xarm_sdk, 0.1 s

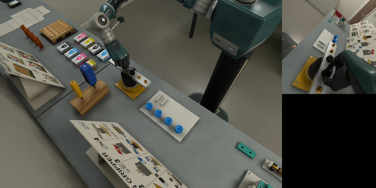R 495 -233 150, 0 0 -100, -16 99 0, 10, tips 14 29 124, 15 63 126, 7 45 62, -10 42 56, -22 41 51. Base. Camera 731 334 765, -28 -50 -82, -83 56 -6
arm.set_servo_cartesian([494.9, -232.8, 149.7, -179.8, 0.0, -170.9])
arm.set_gripper_position(85)
arm.move_thumb(13.8, 29.5, 124.1)
arm.move_index(15.2, 63.0, 125.5)
arm.move_middle(6.9, 45.1, 62.5)
arm.move_ring(-10.0, 42.5, 55.9)
arm.move_little(-21.6, 41.5, 51.3)
base.move(0.0, 0.0, 0.0)

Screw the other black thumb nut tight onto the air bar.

arm.set_servo_cartesian([494.5, -234.1, 151.0, -180.1, 0.0, -199.1])
arm.set_gripper_position(0)
arm.move_thumb(16.8, 42.9, 120.9)
arm.move_index(17.2, 49.2, 121.3)
arm.move_middle(6.9, 45.2, 62.5)
arm.move_ring(-10.1, 42.7, 55.6)
arm.move_little(-21.2, 41.5, 51.3)
base.move(-0.1, 0.0, 0.0)
